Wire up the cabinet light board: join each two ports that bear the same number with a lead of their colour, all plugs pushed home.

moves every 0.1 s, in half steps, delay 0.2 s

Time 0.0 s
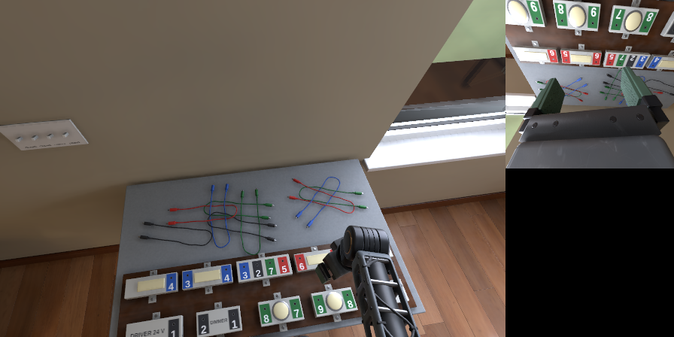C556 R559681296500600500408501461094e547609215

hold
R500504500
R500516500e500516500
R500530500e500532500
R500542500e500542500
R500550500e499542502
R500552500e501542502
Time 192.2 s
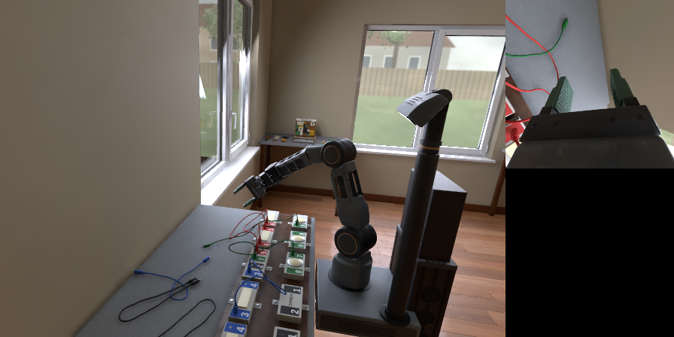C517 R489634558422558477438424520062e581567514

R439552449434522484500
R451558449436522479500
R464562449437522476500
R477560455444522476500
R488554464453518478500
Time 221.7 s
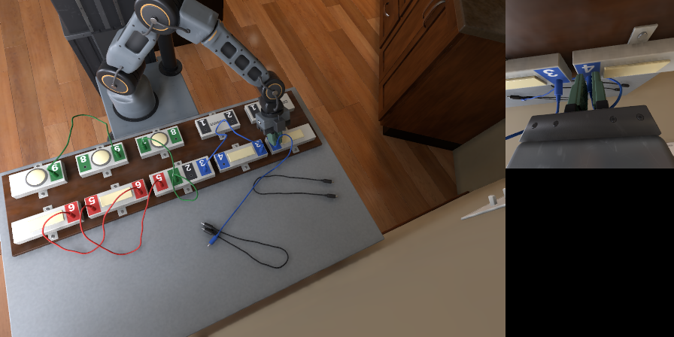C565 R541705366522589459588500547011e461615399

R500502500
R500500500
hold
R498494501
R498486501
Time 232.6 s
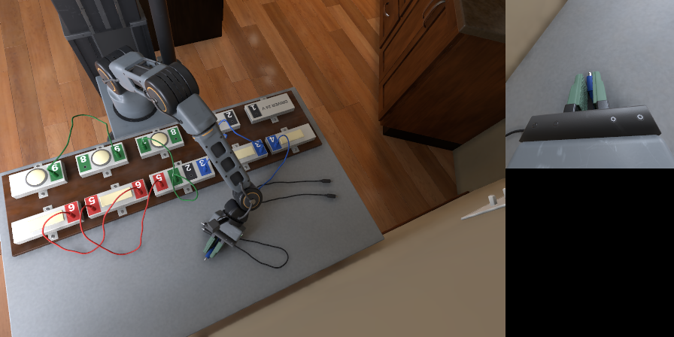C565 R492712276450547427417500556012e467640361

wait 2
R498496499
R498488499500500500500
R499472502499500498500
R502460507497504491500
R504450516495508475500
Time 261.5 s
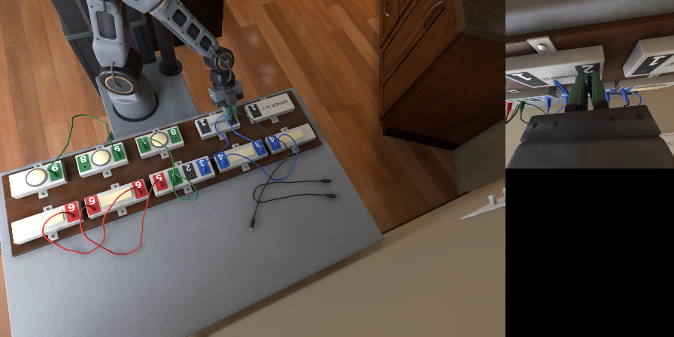C565 R504705388523588459588499548011e432603408

hold
R497494503
R497484503
R496472505
R496460507500498500500
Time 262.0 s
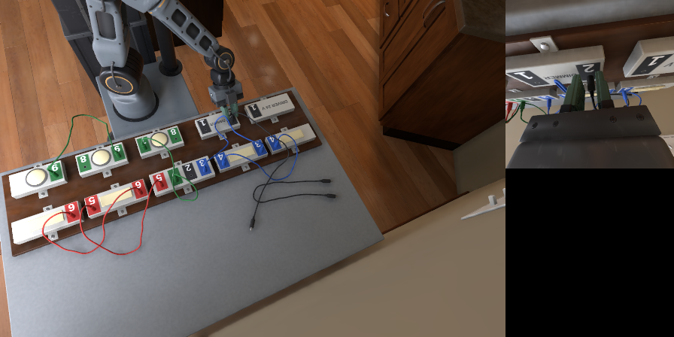C565 R504704388522589460588500548021e431603408

R499446502496490501500
R503436490488480505540
R509432469478468510540
R517432451471458514540
R523434432464452523540
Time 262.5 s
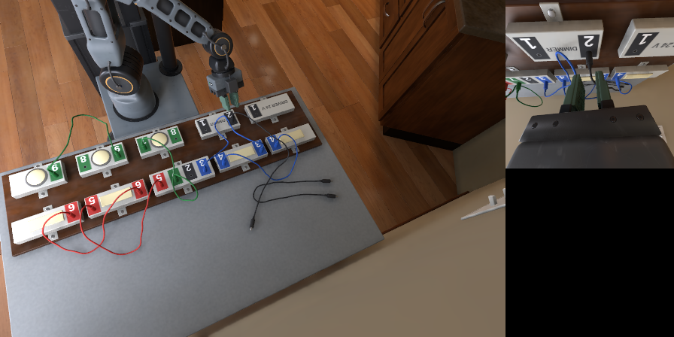C565 R504690388525587457582505557021e421602408

R525440418461452532540
R525454409461456539533
R526466407462460543500
R524480407464462550500
R524490407467464555500
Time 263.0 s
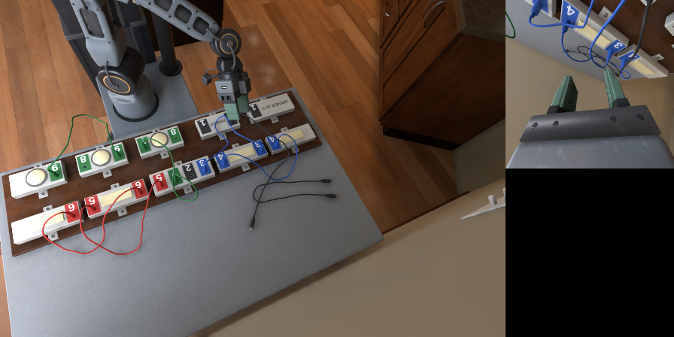C565 R510675367524577440544546577051e420602407

R524500411473466557500
R524508413476468558500
R521518415478468560500
R520526418482468561500
R520532425486470562500
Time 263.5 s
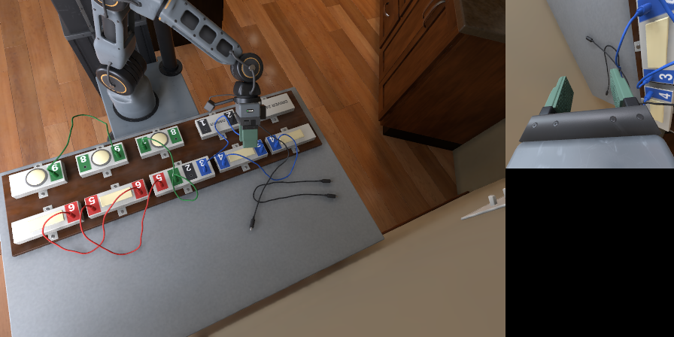C565 R516673342508567426486574566062e437605402

R519538429487470563500
R518544432489470564500
R517548436491470564500
R515554444495470565500
R512558452498472564500
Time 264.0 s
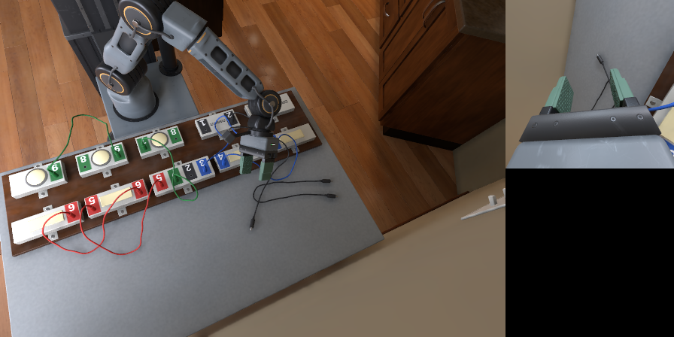C565 R521682322492557418429554545062e455613393

R510558461499474560500
R507554469499476554500
R504538480499484537500
R503524489501490523500
R501510496
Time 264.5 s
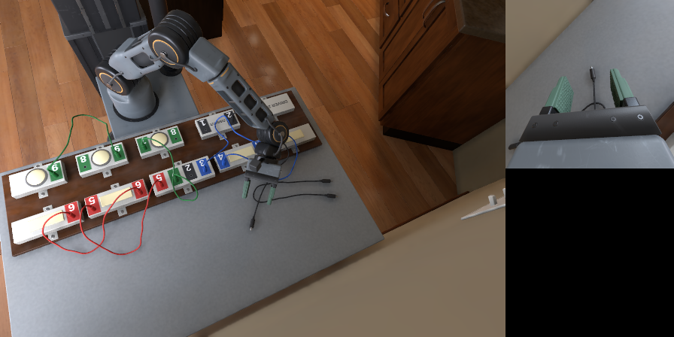C565 R524697311482548414403507524062e469625384

hold
hold
R500500500
R501502498500500500460
R498508491
R497518482
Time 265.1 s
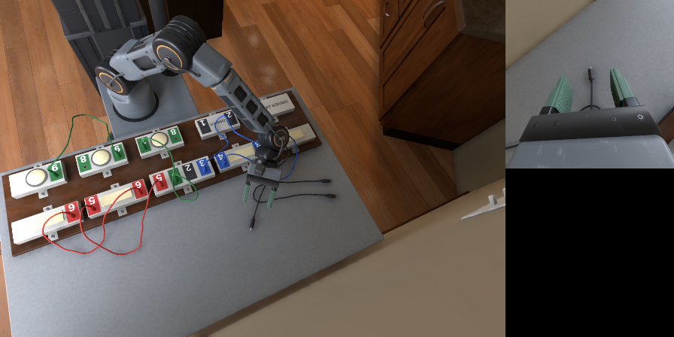C565 R524699310481547414402500521062e471628383

R496530472500502500500
R494538465500504500500
R495538467
R495534474
R499528483
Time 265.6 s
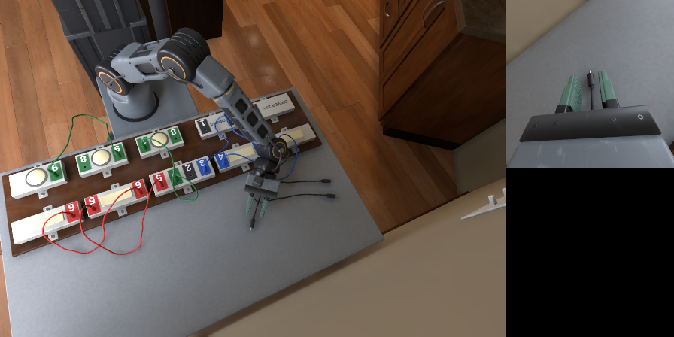C565 R523706303479547414403500523025e473632379

R499524489
R500516494
R501510496
R501506498
hold
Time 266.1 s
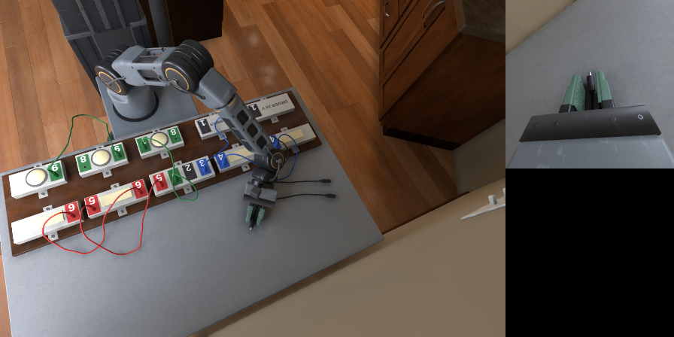C565 R523712299480547414403500523022e475637375

hold
R500504500500500500478
hold
hold
hold
hold
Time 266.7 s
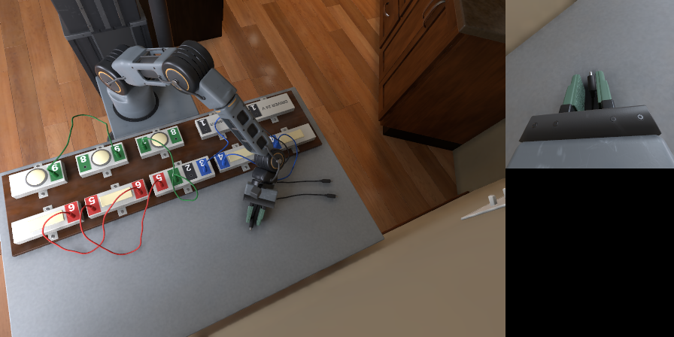C565 R523712299480547414403500523022e476637375

hold
R498504499
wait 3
R498498499
R498490499
R501474498501502496500
R501460496501506490500
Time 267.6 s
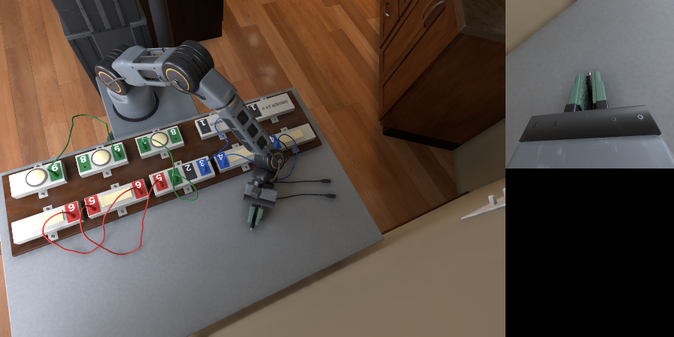C565 R523712299480547414403500523011e476637375

R502450492501512477500
R501444490501518463500
R497440491503524449500
R489440495505530441500
R475442505508532440500
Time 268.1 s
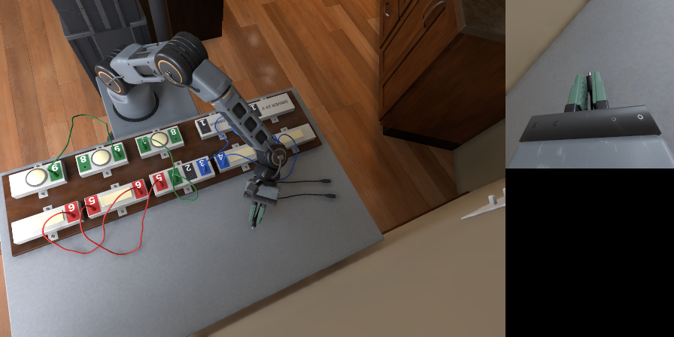C565 R523701297481551416407517531011e471632376

R464446516510534438500
R453452524511538441500
R449460531513540443500
R445468538515540444500
R441476543515540444500
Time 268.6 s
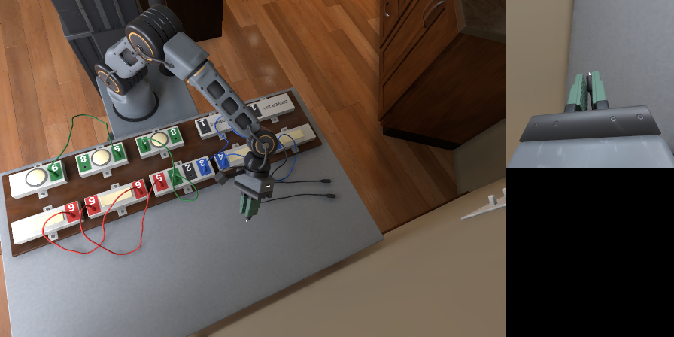C565 R515686300490566425444558559011e458618381

R440484547516544446500
R440492549517546449500
R441498549519546451500
R441500549519548451500
R443504550518548453500
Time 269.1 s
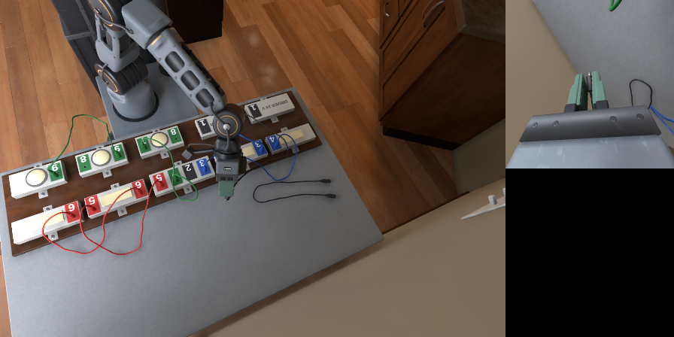C565 R499681312501578437506562578011e439607391

R443510550518550453500
R445514550519552456500
R448518549521552458500
R451524546520550460500
R456530541517546465500
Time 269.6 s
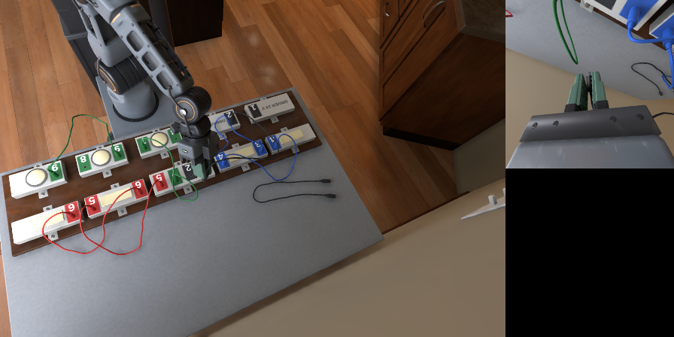C565 R484682326512585449565532569011e423603404

R469536533514536475500
R481538521509524484500
R491530510504512493500
R497520503
R499510502
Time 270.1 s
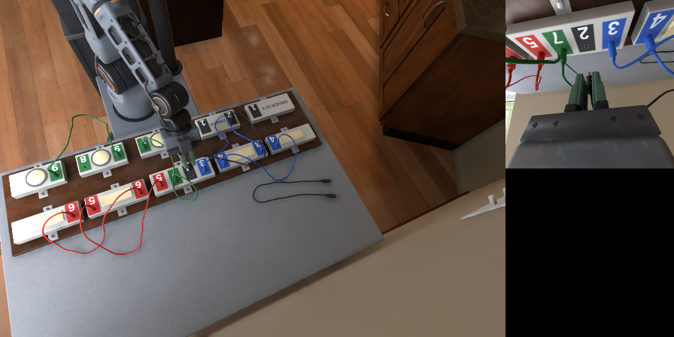C565 R474691336519587455591501541011e416602411

R500502500
hold
R500500500501500498500
R500500500
hold
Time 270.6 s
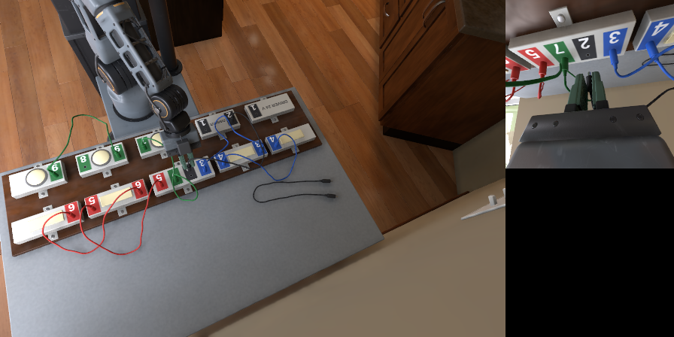C565 R473694336519587455592500540011e417602410

R500502500
R500516500
R500532500498498501500
R500534500
R500528500
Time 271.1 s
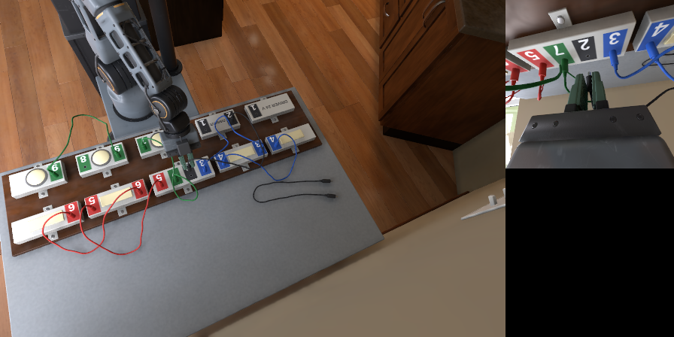C565 R473695337520587455592500540011e417602409

R500522500
R500518500
R499516502
R498516501
hold
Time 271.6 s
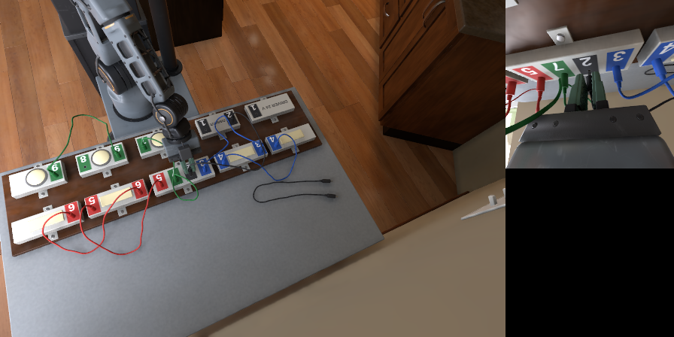C565 R473703336520587455591500541011e422602405

hold
hold
R499512502502514501500
R500514500502524501500
R500516500503528503500
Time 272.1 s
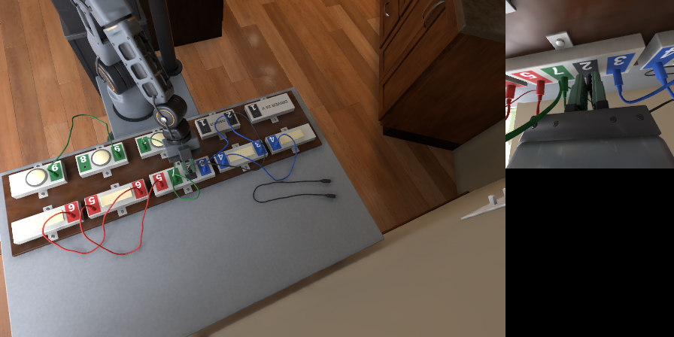C565 R473704336521586454591500541011e422602404

R500518500504524501500
R498520501504504501500
R496518501502484501500
R496516499501476502500
R496518499503474503500
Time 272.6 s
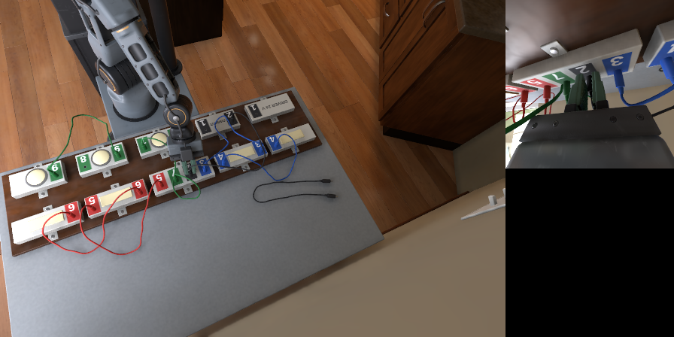C565 R474705336513586451597500525011e425603402

hold
R498518501503494503500
hold
hold
R498510501505500504510
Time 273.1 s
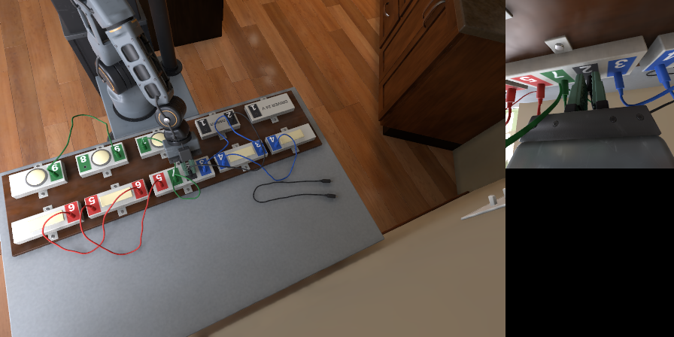C565 R473705336521585452592500540011e423603403

R498502501
hold
R499500502
R499494502
R499486504
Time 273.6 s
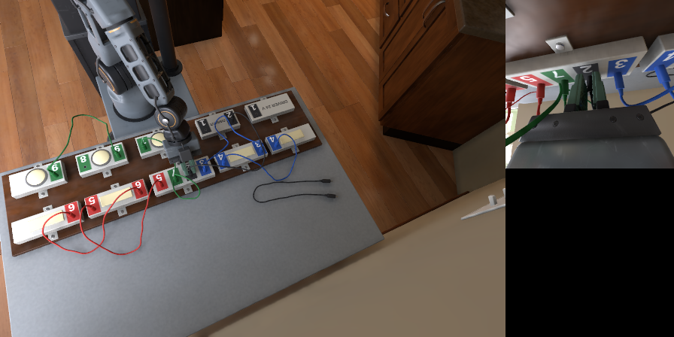C565 R473706336520586454592500540017e423603403

R496472505
R498460508501500498500
R506448508502506492500
R519440506503514482540
R542434500509524469500
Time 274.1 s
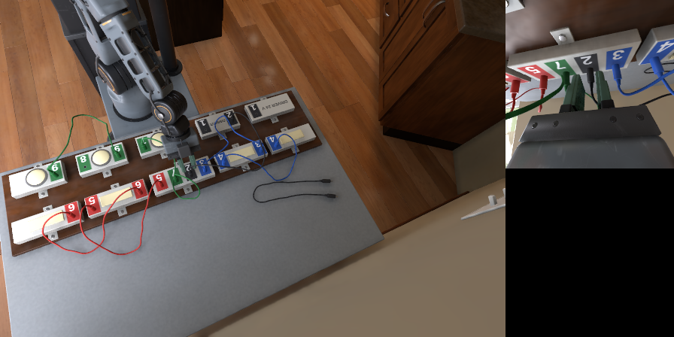C565 R473700338520587454592500540021e419602408

R565430492515532458500
R588436487523534452500
R603444485529536450500
R611456483533536452500
R618466483537534453500
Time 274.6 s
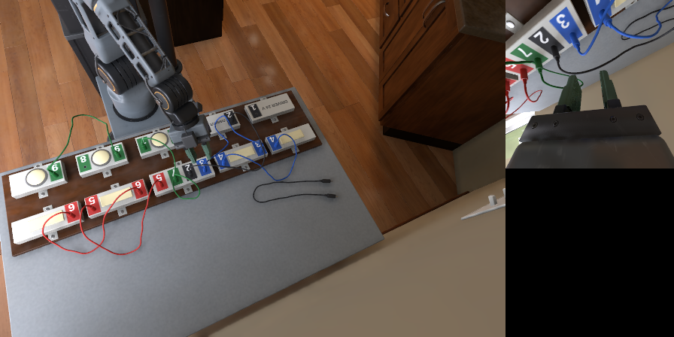C565 R487682337536583458593467515037e415602411

R622478482543534454500
R624486483546534457500
R622498482547534460500
R622508484549532462500
R620518484553532464500
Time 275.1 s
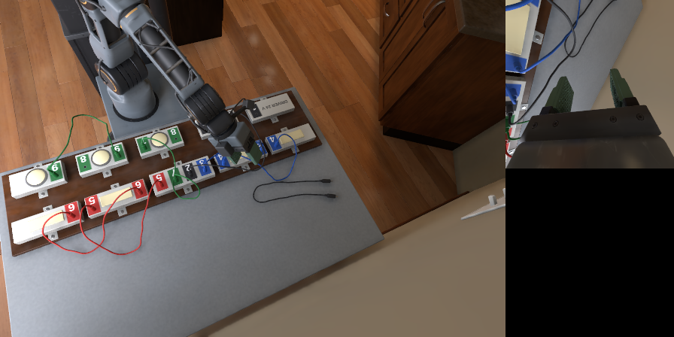C565 R519673333559576472569435468061e430604398

R618528483554532466500
R614538482553532468500
R610546483555532469500
R603556483557532469500
R594564484556532473500
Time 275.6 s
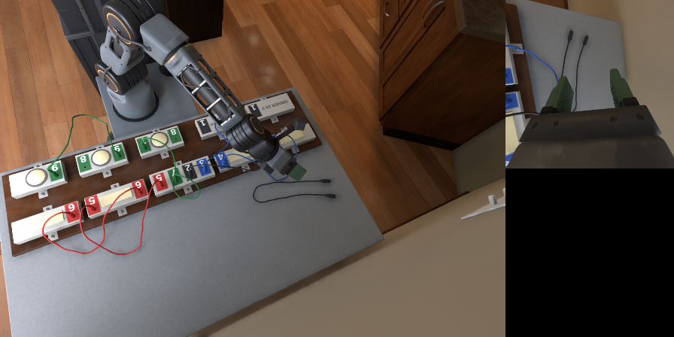C565 R551678328576564486531447421061e452614382

R579570486552530478500
R564570490546526480500
R542554494533520487500
R520536496521512494500
R507518496509506497500
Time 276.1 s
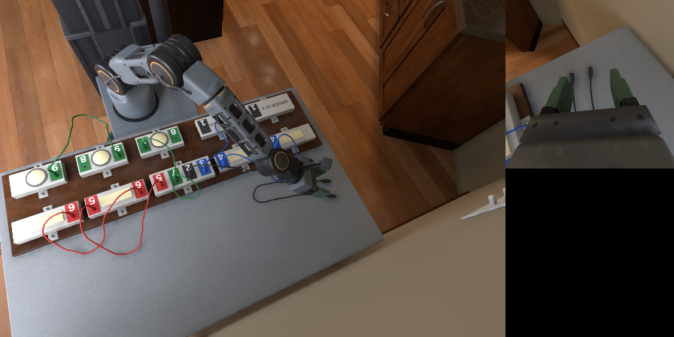C565 R576694325587549493497490401061e470633372

hold
hold
hold
R506508500500500500461
R515518498
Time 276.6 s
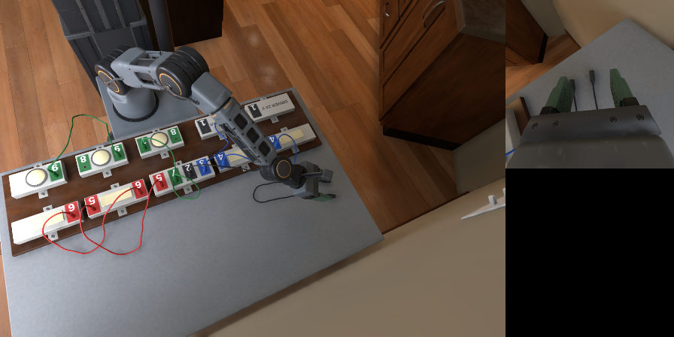C565 R579699324588547492491500400061e473637371

R528532498
R534540498500498500500
R532540497
R523534499
R515526500
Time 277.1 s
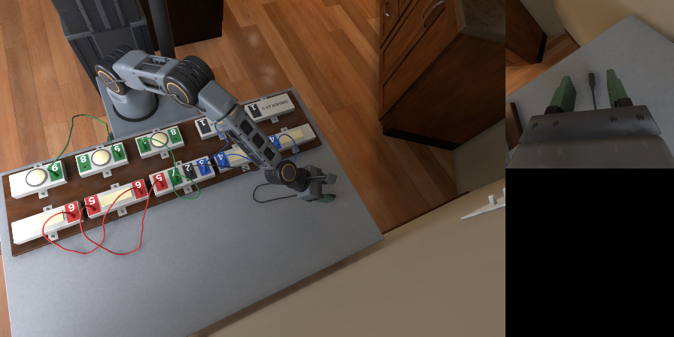C565 R584705323588547493492500400047e477645369

R510522501
R506518502
R502510501
R500506500
hold
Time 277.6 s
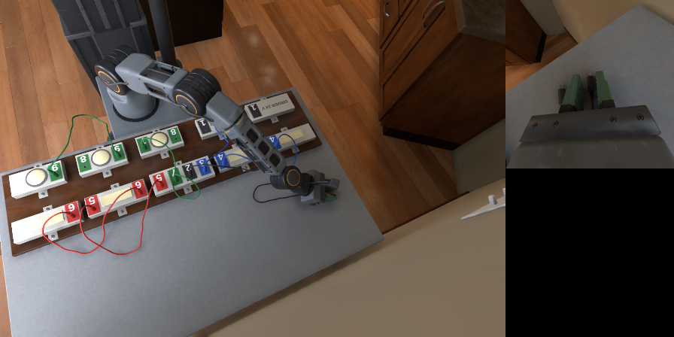C565 R588712323588547493492500400022e480652368

hold
R500506500500500500478
hold
hold
hold
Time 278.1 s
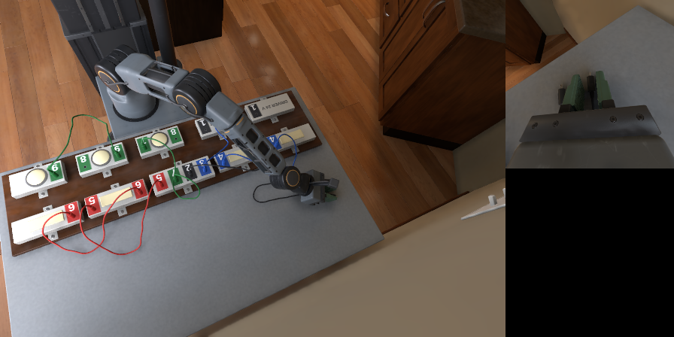C565 R588712324588546493492499400022e481652368

hold
R502506501
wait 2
R500500500
R500490500
R496466499
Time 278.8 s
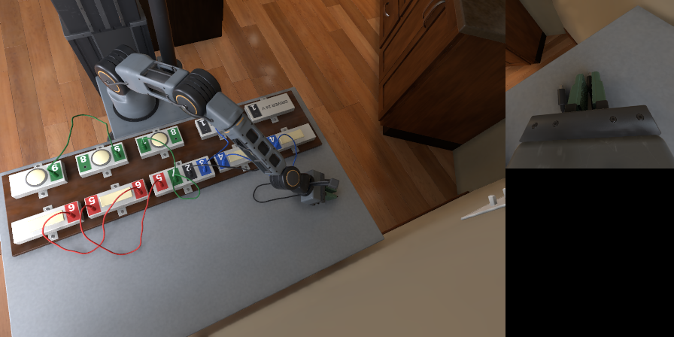C565 R588712323588546493492499400011e481653368

R490438497
R480412496499498498500
R472396496497496497500
R468384495495496496500
R466380494493496496500
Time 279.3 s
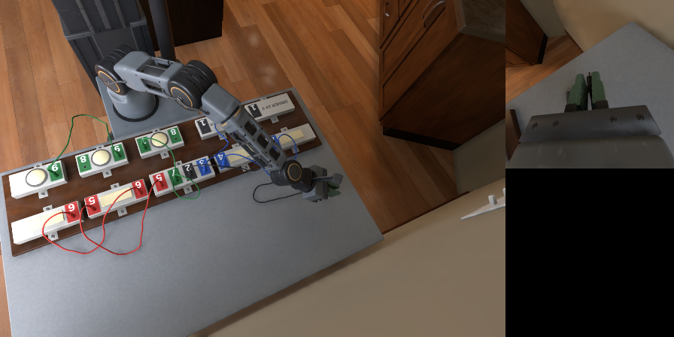C565 R586700323589546493493499400011e477645369

R467380492493496494500
R467378492492498493500
R468378495490498493500
R471376493488498492500
R473374492488498490500
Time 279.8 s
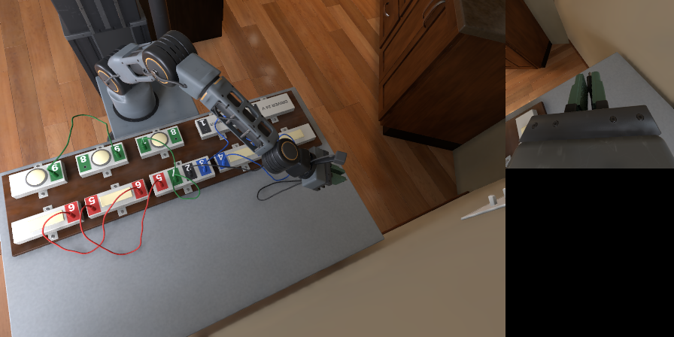C565 R576664321591541493496492400011e463625375

R475376494486498490500
R476376495484498491500
R481374494483500489500
R485372495481500488500
R489372497481500486500
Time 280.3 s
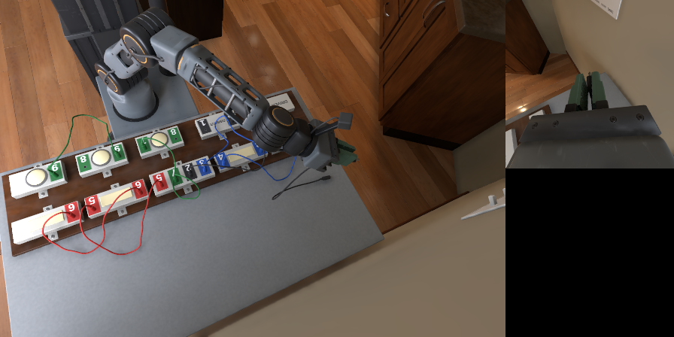C565 R569633320594532490496480402011e456619378

R493374496479500485500
R495378496477500485500
R494390498480502484500
R492408498484502485500
R494438500489502488500
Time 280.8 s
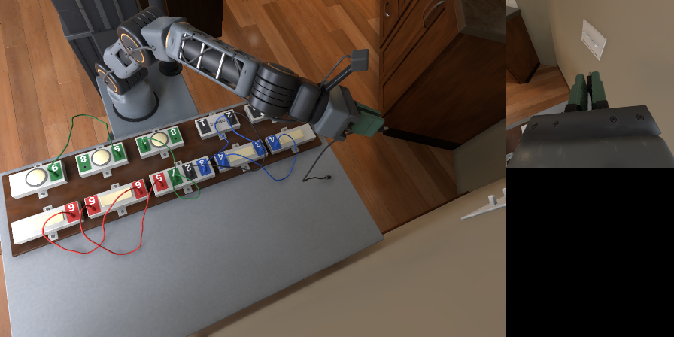C565 R566598319597518485493462408011e456619377

R496466499492502493500
R498484499
hold
hold
hold
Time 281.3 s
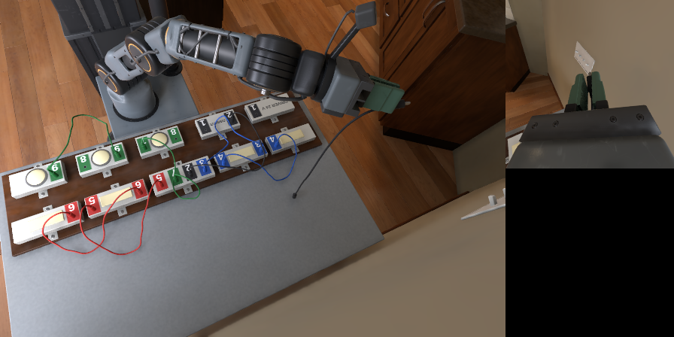C565 R564583319598508482487454412011e459622374

hold
hold
hold
hold
hold
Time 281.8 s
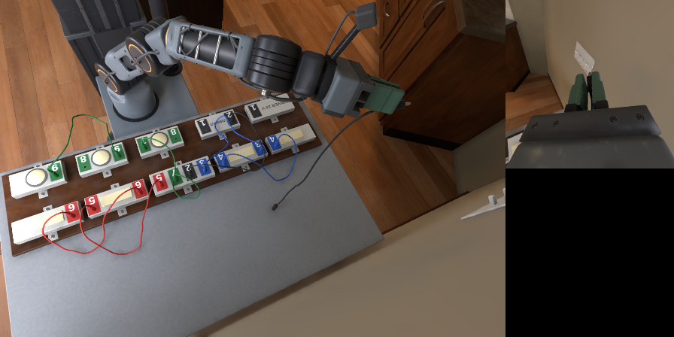C565 R564583319598508482487454412011e459622374

hold
hold
hold
hold
hold
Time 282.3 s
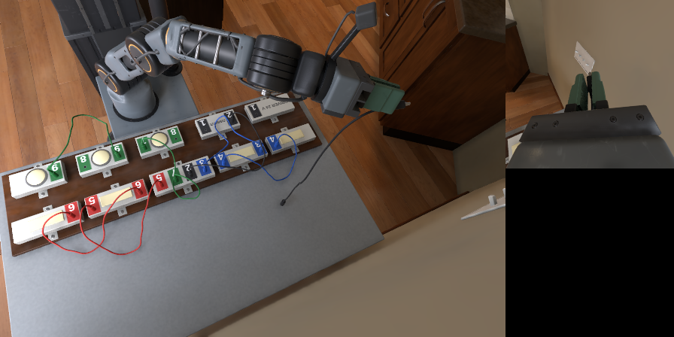C565 R564583319598508482487454412011e459622374

hold
hold
hold
hold
R493498489500502500500
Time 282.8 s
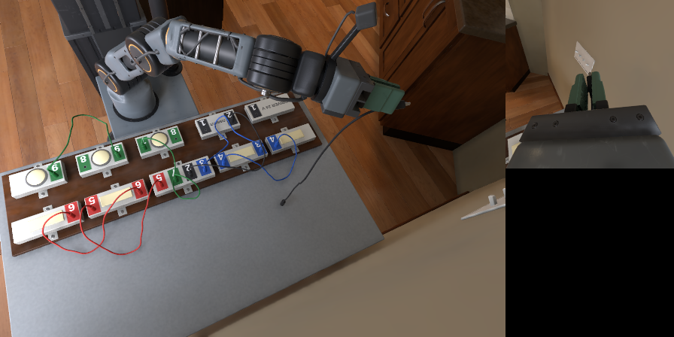C565 R564583319598508482487454412011e459622374

R480498475502508501500
R459500454501514502500
R440498436501520504500
R427498422503526505500
R421500414503528505500
